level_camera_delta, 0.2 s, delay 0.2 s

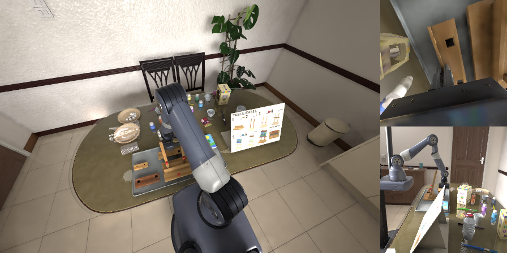R -140 809 452, -1 100 0, 30 1 -95, 6. Base. Camera 852, 0 78 63, 100 0 0

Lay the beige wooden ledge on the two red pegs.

R500460502501481500495
